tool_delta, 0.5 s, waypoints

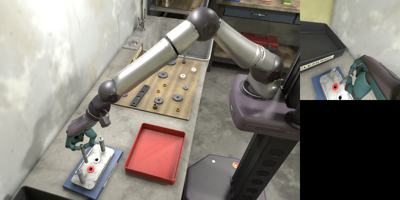R -227 682 481, -1 98 -18, -97 -5 -23, 2, tips 17 34 106, 19 56 108, 7 45 62, -10 43 56, -22 41 51. Base. Camera 1697, 1 68 73, 100 -1 0

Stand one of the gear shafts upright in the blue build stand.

R503490528500500500498t501507497i501492495m500499501r500499500l500500500 B500500500
